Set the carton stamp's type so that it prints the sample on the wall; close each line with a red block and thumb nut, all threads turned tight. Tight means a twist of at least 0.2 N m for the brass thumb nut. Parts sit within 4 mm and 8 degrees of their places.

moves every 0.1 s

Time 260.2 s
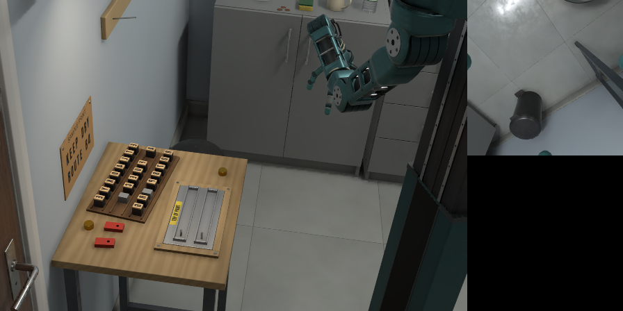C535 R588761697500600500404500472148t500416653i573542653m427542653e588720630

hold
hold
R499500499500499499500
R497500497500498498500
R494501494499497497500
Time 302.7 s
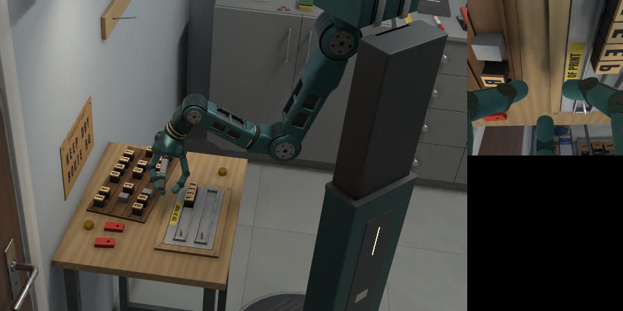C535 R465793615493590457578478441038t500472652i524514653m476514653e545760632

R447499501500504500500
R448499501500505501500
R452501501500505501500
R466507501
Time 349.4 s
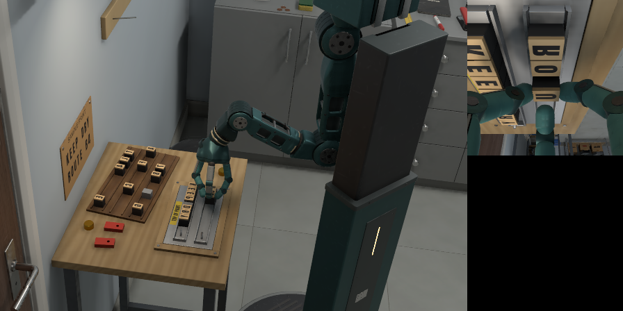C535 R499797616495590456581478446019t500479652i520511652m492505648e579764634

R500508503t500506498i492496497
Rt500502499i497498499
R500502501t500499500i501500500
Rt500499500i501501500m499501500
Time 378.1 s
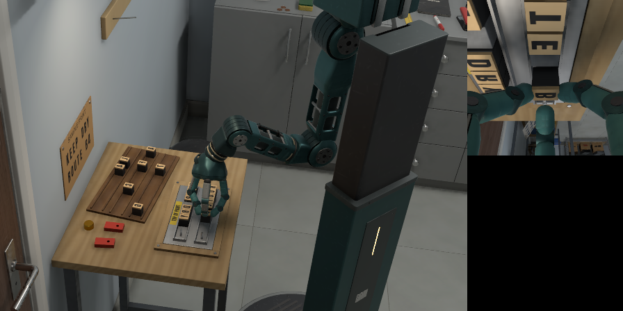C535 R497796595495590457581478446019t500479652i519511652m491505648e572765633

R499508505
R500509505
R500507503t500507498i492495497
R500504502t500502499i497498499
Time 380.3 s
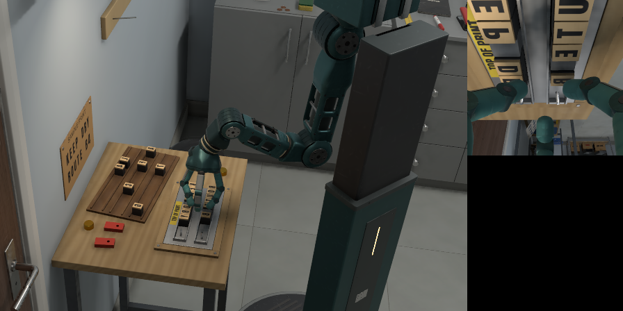C535 R491793602494590457580478444040t500472652i525514652m476514652e567764632

R457500532500502500500
R457501532500503500500
R458501532
R458501532501502501500
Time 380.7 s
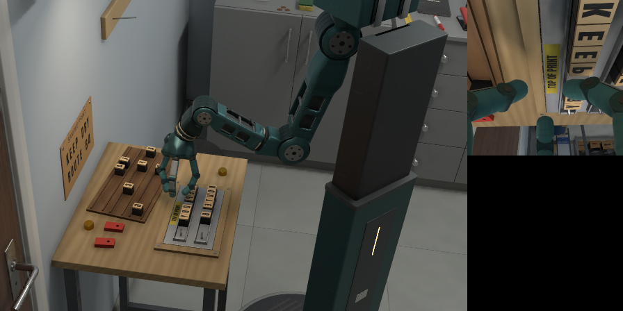C535 R473794615494590456578477442040t500472652i525514652m476514652e552762633

R457501532501503501500
R457501531
R457501531500503500500
R458501532500503500500
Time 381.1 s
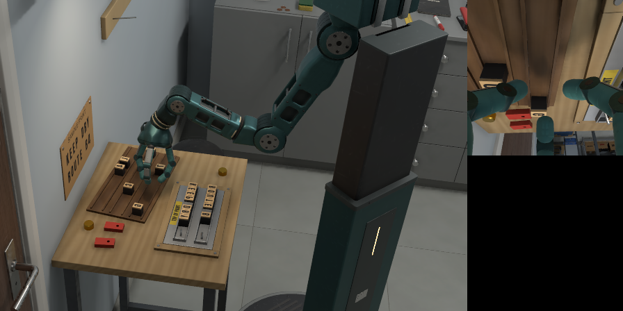C535 R455794629492590457576477440040t500472652i525514652m476514652e536757637

R458501532500503501500
R459501531
R462501529501502501500
R469500523501502500500
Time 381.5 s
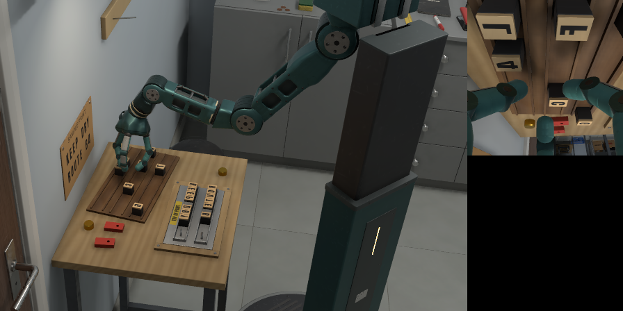C535 R438795642491590457575478437040t500472652i525514652m476514652e521747644

R478500517501502500500
R488500509
hold
hold
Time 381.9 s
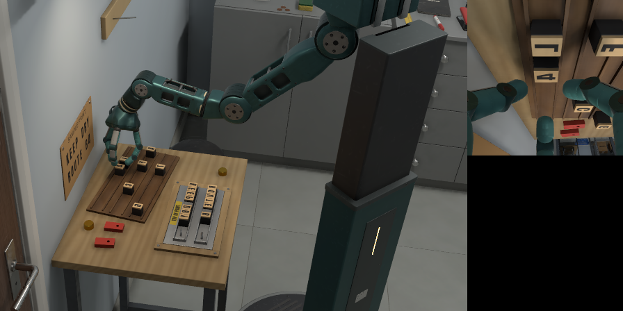C535 R432795647490590457574478436040t500472652i525514652m476514652e515741646

hold
R501505499
R501510499
R501513500
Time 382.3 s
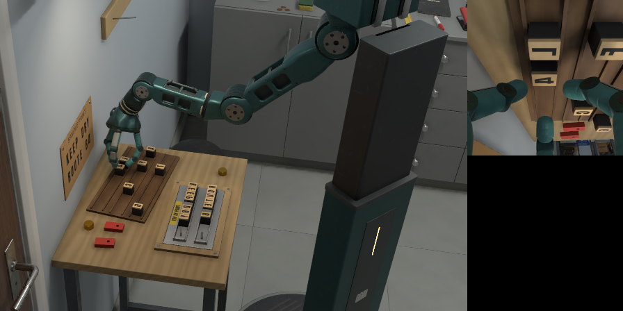C535 R432797647490590458574478436040t500472652i525514652m476514652e516742646

R500511500t500502500i498499500m502499500
R500507500t500504500i496498500m504498500
R500504500
Rt500504500i496498500m504498500
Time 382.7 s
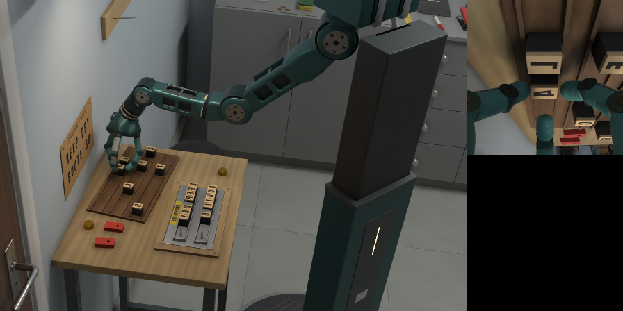C535 R432800647490590458574478436033t500475652i522513652m479512652e516742646

Rt500504500i496498500m504498500
Rt500504500i496498500m504498500
Rt500501500i499499500m501499500
Rt500503498i495497497m504497497
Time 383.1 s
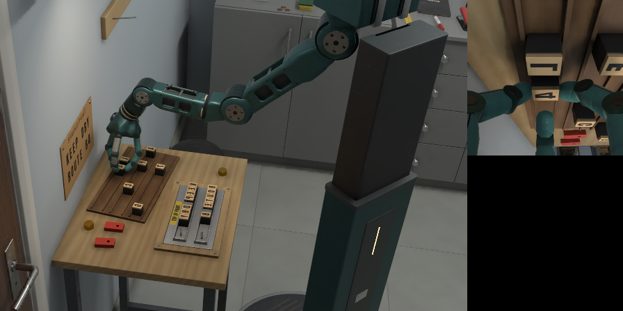C535 R432800647490590458574478436027t500477653i520512653m482510652e516742646

R500499500t500506497i491495495m508496496
R500497500t500508496i489494494m509495495
R500489500t500508497i490494496
R502480499500499500500
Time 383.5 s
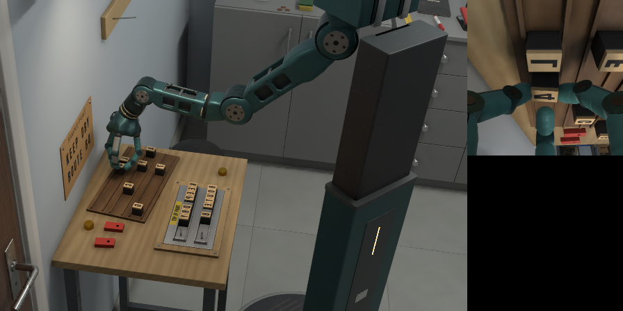C535 R432799647490590458574478436020t500478652i518511651m490506648e516742646

R510475492t500508497
R520477482500499500500
R531487472500498500500
R539495466
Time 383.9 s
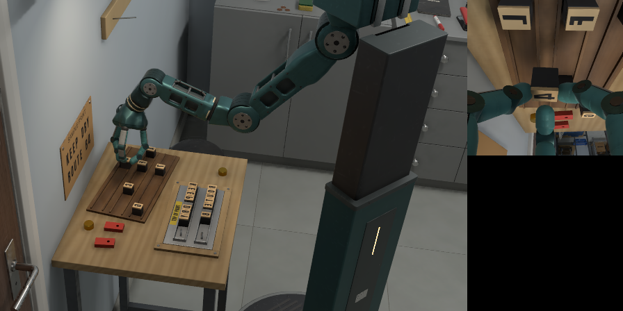C535 R439790640490590458575479437019t500478652i518511652m492505647e522748642

R543500464499498499500
R543500464499497499500
R542501464499497499500
R542501464500497500500
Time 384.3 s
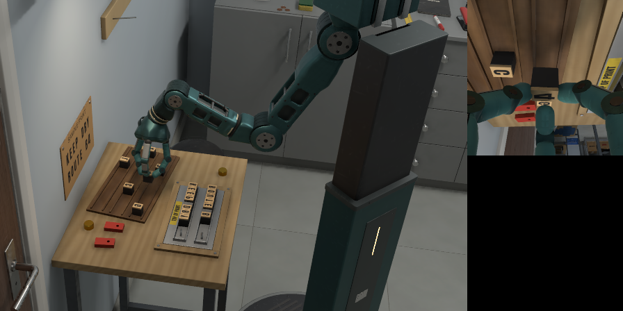C535 R457790625491590457577479439019t500478652i518511652m492505647e538757635

R542500464500497500500
R542500464
R542500463499498499500
R542501464499497499500
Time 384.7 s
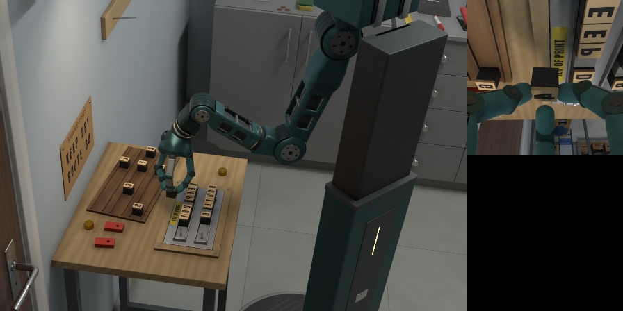C535 R475790609492590457578479442019t500478652i518511652m492505647e552762631

R541501464499497499500
R541501465500497499500
R537504468
R531508473499498500500
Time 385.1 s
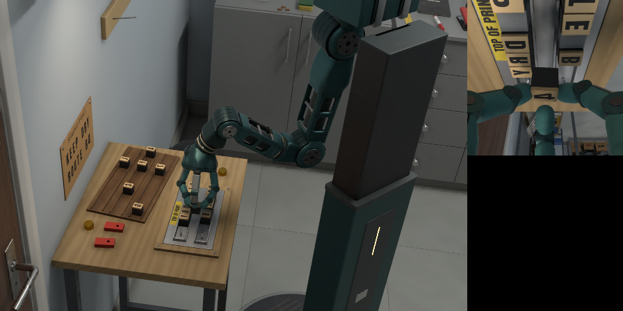C535 R492790594494590457580479444019t500478652i518511652m492505647e564764630

R519514484i492494496
R507517494
R500513499i492494496
R499505500i492494496
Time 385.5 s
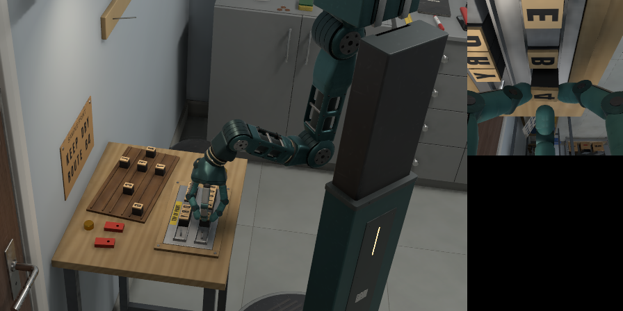C535 R497796590495590456581478446019t500478652i518511652m492505647e569765632

Ri492494496
Ri492494496
R501500501i492494496
R500502503501499500500i492493496
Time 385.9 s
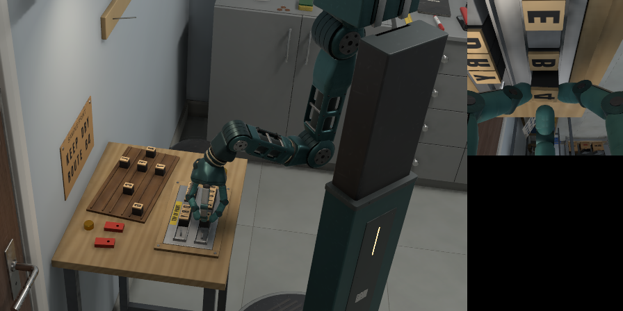C535 R497796590495590456581478446019t500478652i518511652m492505647e570765632

R500505505i492493496
R500507504500499500500i492493496
R500508502i492493496
R500506502i492493496
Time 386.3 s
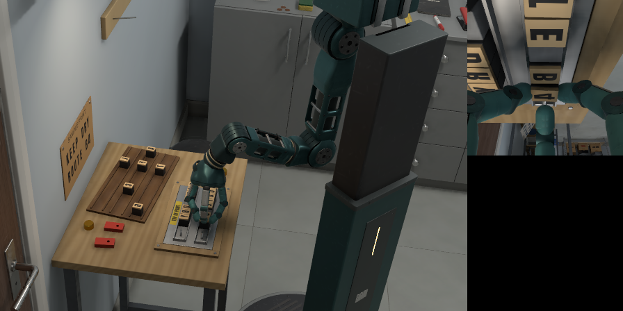C535 R497799592496590457582478447019t500478652i518511652m492505647e571765633

R500504504t500506498i494495497
Rt500502499i498498499
Rt500499500i501500500
Rt500499500i501501500m499501500
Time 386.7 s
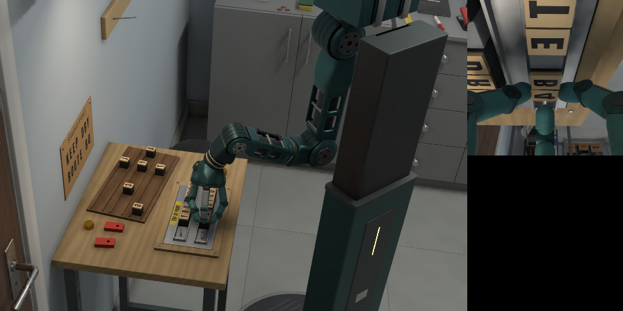C535 R497800593495590457582478447020t500477652i520511652m492505647e571765633

Rt500498500i501501500m498501500
Rt500498500i502501500m497502501
Rt500496500i503502500m496502501
Rt500497500
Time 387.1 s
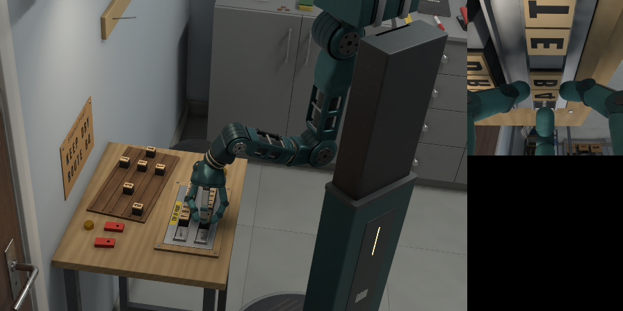C535 R497800593495590457582478447025t500474652i521512652m489506648e571765633

Rt500499500m493504502
Rm491505503
Rt500500501m491505503
Rt500499500i501500500m493504503
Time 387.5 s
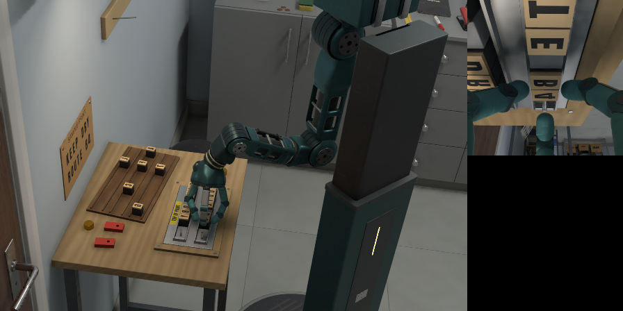C535 R497800593495590457582478447035t500473652i523513652m480512651e571765633

Rt500499500m495503502
hold
hold
R500490500t500497500i503502500m497502500
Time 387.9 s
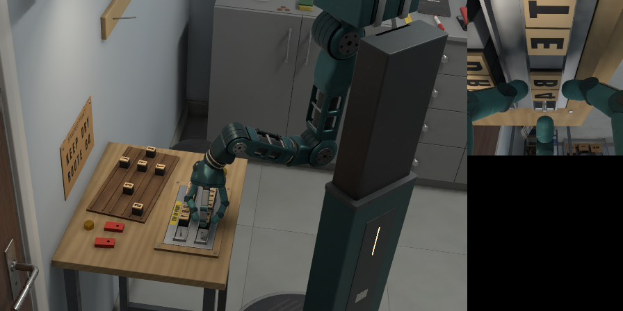C535 R497800593496590457582478447039t500472652i524514652m476514652e571765633

R496481500t500491500i508504500m492505500
R480481497502500500500t500486500i512507500m488507500
R463488495503499500500t500489500
R452494493504499499500
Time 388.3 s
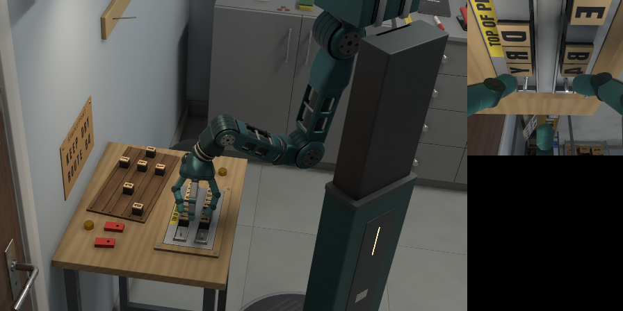C535 R487793591496591459582480447064t500459652i535520652m465520652e562764629

R447498493505500499500
R446499493505500500500
R447499494504500500500
R448499494504500500500
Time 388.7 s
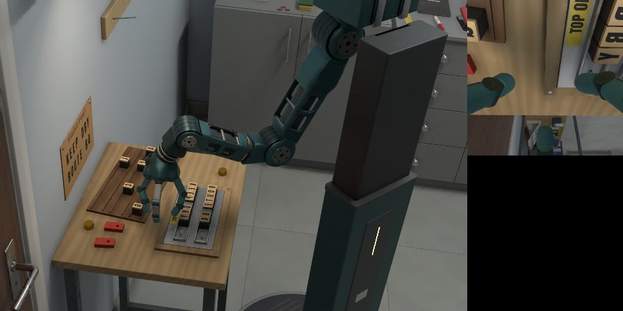C535 R464793589498594465582482446067t500458652i536521652m464521652e541758622

R447499494504500501500
R446500493504500501500
R448501493504500500500
R457507494504500500500
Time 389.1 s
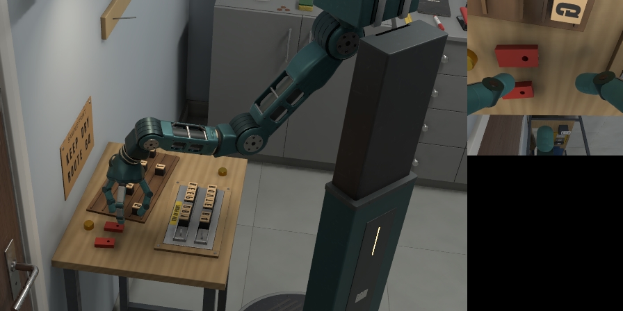C535 R442793587499596471582484445067t500458652i536521652m464521652e522746616

R469514496503500501500
R484518498
R495517500
R501512500
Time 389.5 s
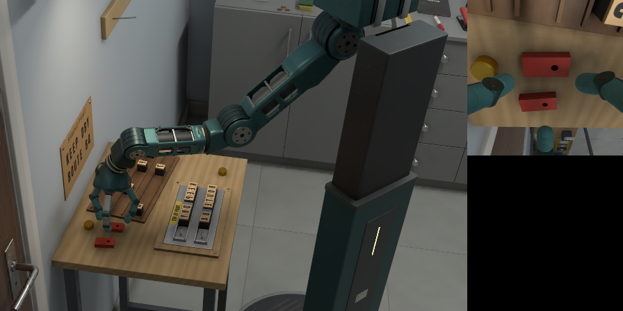C535 R436800586498596472582486445067t500458652i536521652m464521652e514738613

hold
hold
hold
R500505500
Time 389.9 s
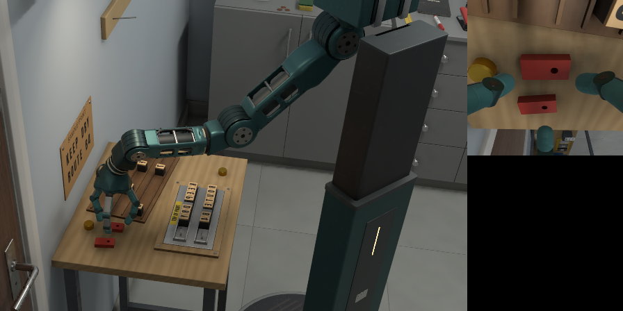C535 R436801586498596472582486445067t500458652i536521652m464521652e514739614

R501510500
R501513500
R500512500t500502500i498499500m502499500
R500508499t500505500i496498500m504498500
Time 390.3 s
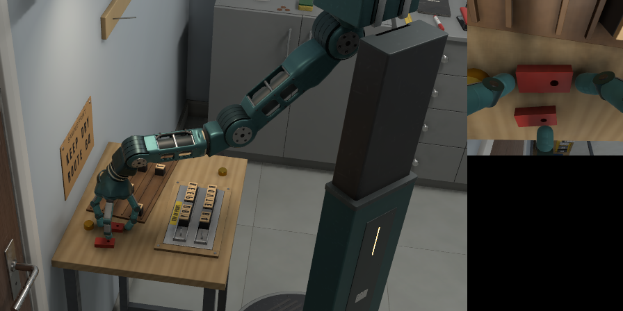C535 R436806586498596472582486445065t500459652i536521652m465520652e514738613

R500504500
Rt500505500i496498500m504498500
Rt500505500i496498500m504498500
Rt500500501i500500501m501499500
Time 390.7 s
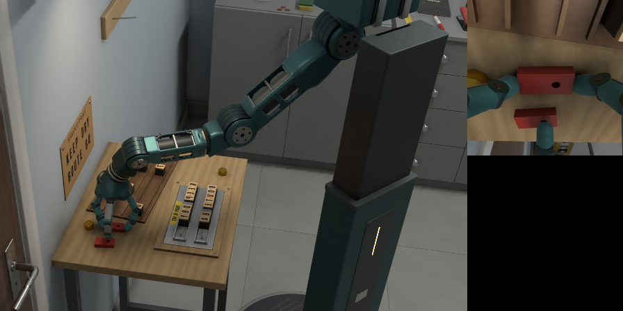C535 R436806586498596472582486445057t500464653i533519652m469518652e514738613

Rt500503499i496497499m504498499
Rt500506498i491495498m507496498
R500501500t500508497i488493496m510494496
R500499500m508496498
